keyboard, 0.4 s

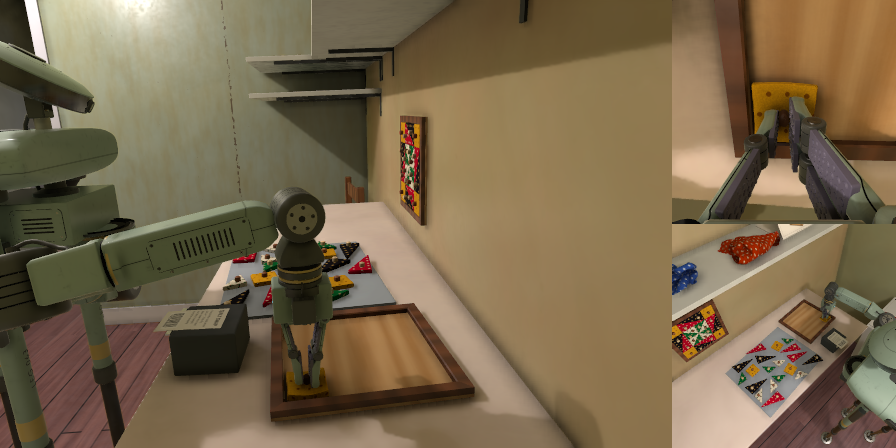R -61 384 600, 0 100 0, 99 0 15, 10. Base. Camera 426, -1 25 97, 100 4 0

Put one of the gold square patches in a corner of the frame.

> a2 s3 x1
